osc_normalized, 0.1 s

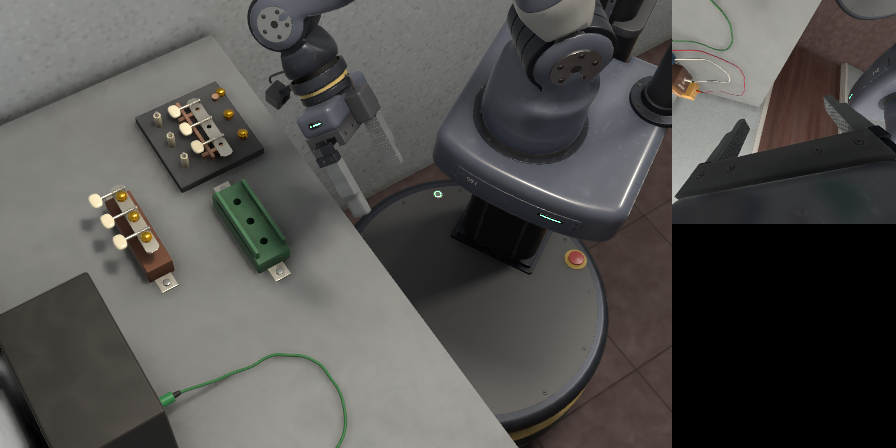R 334 -114 206, 22 69 -69, -92 -7 -38, 110. Camera 904 104 1116, -46 -22 -86, -48 88 4

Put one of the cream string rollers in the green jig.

[-0.011, -0.062, -0.022, -0.092, -0.025, 0.061, -1.00]
